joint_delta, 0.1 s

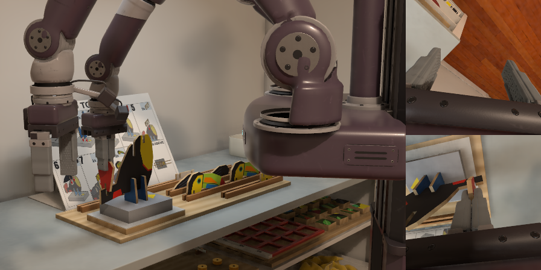R joints 2 37 30 81 0 32 33, 491 -200 944, 0 0 -100, 57 82 0, 5. L joints -2 26 22 99 0 34 2, 452 174 1017, 0 0 -100, 0 100 0, 94. Torso joints 801. Base. Camera 73 1065 1267, 15 -97 -19, -99 -15 0

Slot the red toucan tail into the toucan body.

R500506502497500494500495 B500500500
